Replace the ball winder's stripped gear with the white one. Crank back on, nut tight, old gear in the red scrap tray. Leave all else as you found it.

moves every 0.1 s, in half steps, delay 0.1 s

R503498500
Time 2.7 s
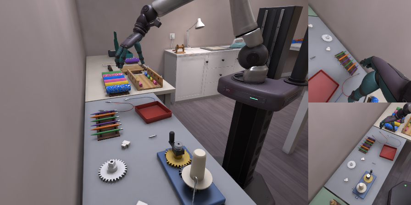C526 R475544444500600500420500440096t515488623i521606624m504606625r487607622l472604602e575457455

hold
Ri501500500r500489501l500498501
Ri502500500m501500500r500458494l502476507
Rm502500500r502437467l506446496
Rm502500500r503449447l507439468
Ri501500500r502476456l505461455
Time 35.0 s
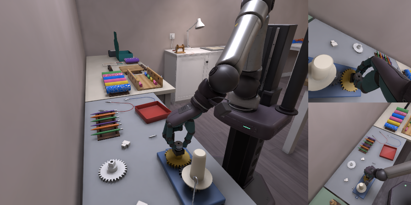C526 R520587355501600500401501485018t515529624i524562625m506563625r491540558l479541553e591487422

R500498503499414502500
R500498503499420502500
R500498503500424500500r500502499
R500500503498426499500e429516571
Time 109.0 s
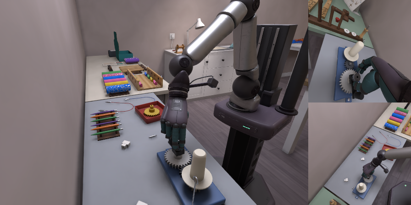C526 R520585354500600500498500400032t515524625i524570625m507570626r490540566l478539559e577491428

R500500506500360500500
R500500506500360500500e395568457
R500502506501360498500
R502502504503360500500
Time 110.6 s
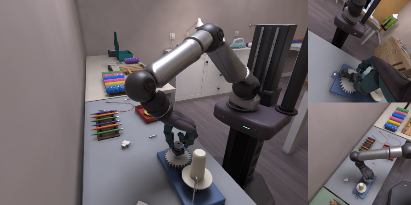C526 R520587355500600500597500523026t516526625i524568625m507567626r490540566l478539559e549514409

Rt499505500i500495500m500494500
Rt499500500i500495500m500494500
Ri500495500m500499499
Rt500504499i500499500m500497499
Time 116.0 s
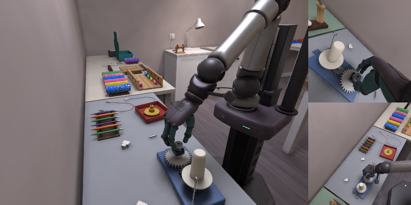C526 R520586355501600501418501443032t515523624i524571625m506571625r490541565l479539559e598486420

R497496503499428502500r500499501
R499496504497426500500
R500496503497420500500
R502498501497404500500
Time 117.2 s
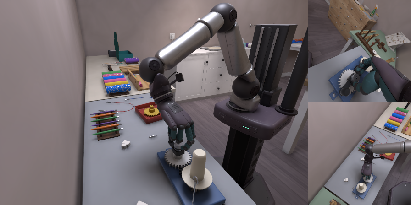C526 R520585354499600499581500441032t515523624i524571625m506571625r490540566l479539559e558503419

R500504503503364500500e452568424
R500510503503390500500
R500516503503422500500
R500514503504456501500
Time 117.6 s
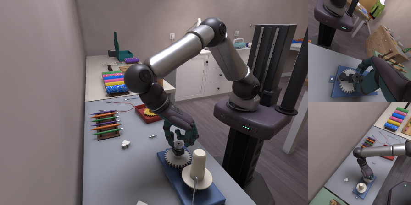C526 R520585354500600498600500504032t515523624i524571625m506571625r490540566l479539559e552511411

hold
hold
hold
R500500503500500500500
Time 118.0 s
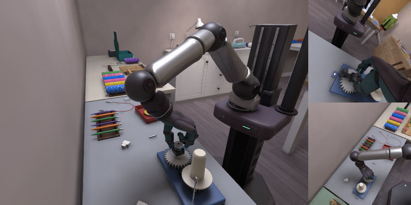C526 R520587355500600500597500523032t515523624i524571625m506571625r490540566l479539559e551513407

hold
Rt500504500i500495500m500495500
R502498501
Rt500504500i500495500m500495500
Rt500503500i500495500m500495500
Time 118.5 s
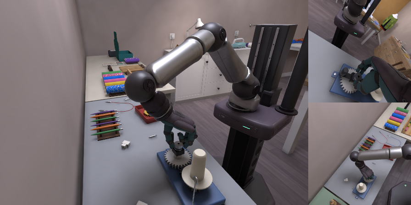C526 R520587355500600500597500523024t515526624i524566625m506566625r490540566l479539559e551514407

Rt500501500i500495500m500495500
Rt500499500i500495500m500495500
Rt500503499i500498499m500498499
Rt501511498i499496499m500496498r500500498l500501498
Rt501518496i498494498m500494497r500500497l501500497
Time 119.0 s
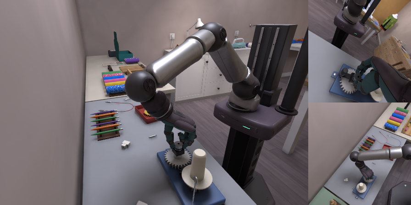C526 R520587355500600500597500523021t515526624i524563626m506562626r490540566l479539559e551513407

Rt501518495i498492497m500493496l501500497
R500498503500524500500t501518495i499490497m500491496r500500497l501501497
R502498504500566500500i499490497r500500497l501500498
R502498504500606500500m499491497l500500498
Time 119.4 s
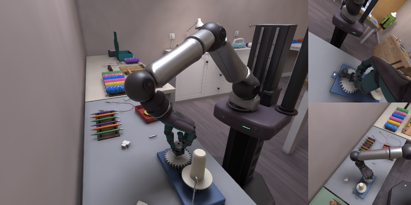C526 R520587354500600500600500510018t515529624i524562625m507563625r490540562l479540555e551512409

R500498503500626500500r500500497l500500498
R502498501500634500500
R502498501498636499500t504518495r500501497l500501498
R502498501497638500500
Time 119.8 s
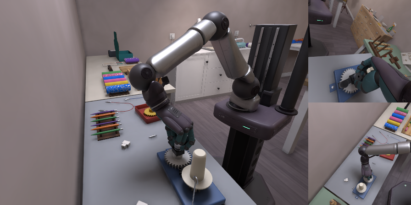C526 R520587355500600501579500439018t514528624i524562625m506562625r490540559l479540553e559502420

R500498503497638500500
R500498503499638502500r499501498l500501499
R500498503500636500500
R500498503500628500500
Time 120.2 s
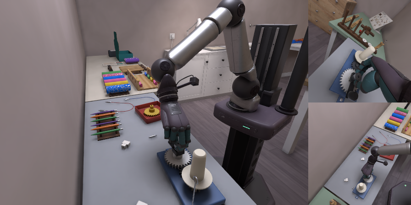C526 R520587355500600500510500401018t515529624i524562625m506562625r490541557l478541551e575491426

R500498503499616502500r500502499l500501499
R502498504500604503500
R503498503500590503500
R502498501499578502500
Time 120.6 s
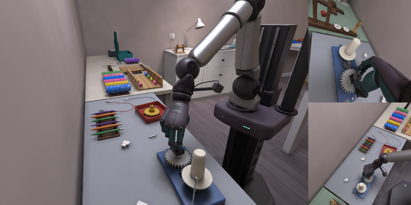C526 R520587355500600501448501415018t515529624i524563626m506563626r490543556l478542551e590487425

R502498501499570502500
R502498501500566500500
R502498501500568500500e561506442
R502500501500570500500
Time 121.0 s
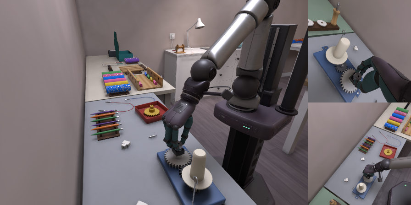C526 R520587355501600500418501442018t515529624i524563626m506562626r490543556l478542551e599487419

R502498501502572501500
R502498501502576501500
R502498501502592501500
R499498502502612501500
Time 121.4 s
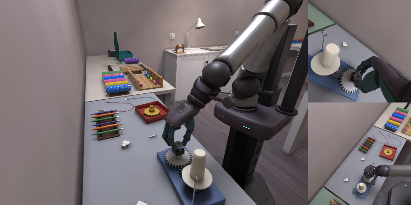C526 R520587355501600500403501476018t515529624i524563626m506562626r490543556l478542551e607489410

R499498502502628501500
R500498500502632501500
R502498501500600503500
R502498501500556500500
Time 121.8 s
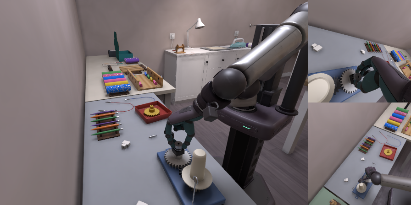C526 R520587355500600500411500546018t515529624i524562625m506562626r490543556l478542551e616500389

R502498501500522500500
hold
hold
hold
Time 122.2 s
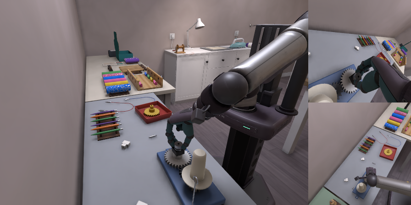C526 R520587355500600501420499560018t515529624i524562626m506562626r490543556l478542551e616505382

R500498503500498500500t501511497i499494498m500494498
R500496503500494500500t500502500i500499500m500499500
R500490503500480500500t500498500i500502500m500502500
R500486503498462499500t500496500i500504500m500504500
R500486503498430499500t500494499i500508499m500508499r500499501l500499501
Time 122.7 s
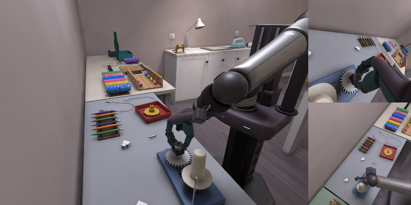C526 R520587355500600501418499557021t515527625i524563626m506563626r490543556l478542551e617504383

R500492503500400500500r500499502l501497503
R500496503500382500500t500498500i500504500r500498506l500499504
R503500503500376500500m500501500r500499504l501498504
R502498504499390502500t500501500r500497504l501499506
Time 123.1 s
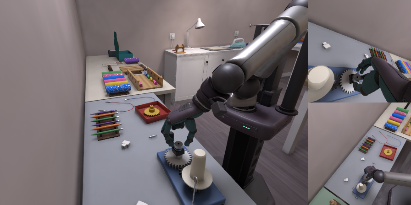C526 R520586355501600501400501501034t515522624i524571625m506571625r490541560l478540554e611491403

R500496503497408503500t500501500r500499505
R500494503497424503500
R500496503499430502500r500501503
R500496503499432502500
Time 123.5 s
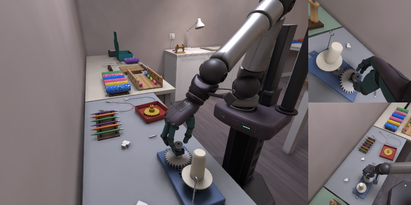C526 R520586355500600501414500449033t515523624i524571625m506571625r490540565l479539559e601487418

R499496504500430500500
R500496503498430499500
R499496502498424499500
R500498500497410500500
